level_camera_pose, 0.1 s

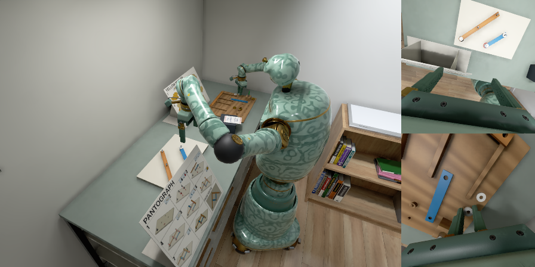R 332 897 1652, 0 100 1, -35 -1 94, 20. L -43 592 747, 0 100 0, 42 0 91, 110. Base. Camera 937, 0 63 78, 100 -1 0
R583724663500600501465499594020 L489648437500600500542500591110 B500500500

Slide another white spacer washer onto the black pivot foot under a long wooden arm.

R578713655500600501461499592000
